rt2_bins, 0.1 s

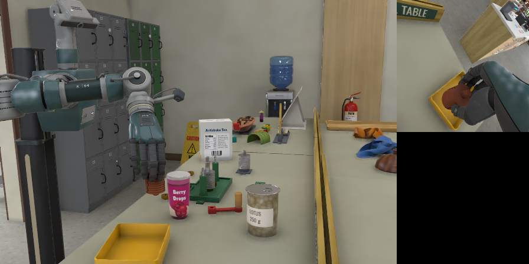R 460 -523 167, -1 0 -100, 38 -92 0, 37, tips 15 22 124, 21 74 126, 4 74 126, -12 66 121, -28 68 109. Camera 632 -1359 414, -8 98 -18, 100 8 -2

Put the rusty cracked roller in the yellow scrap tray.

0 123 112 120 127 128 116 196 128 128 128 128 128 128 128 128 128 128 128 128 128 128 128
